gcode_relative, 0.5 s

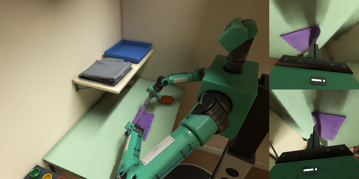R 533 -115 112, 31 65 -70, -85 -14 -51, 2. L 491 146 87, 49 -58 -65, 85 15 51, 3. Base. Camera 63 836 953, 43 -71 -56, -85 -53 2

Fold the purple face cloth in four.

T1 G91 G1 X16.8 Y3.0 Z-6.9 A0.0 B-0.1 C-0.2 S0.8
T2 G91 G1 X15.7 Y2.3 Z-5.3 A0.2 B0.1 C0.0 S0.0
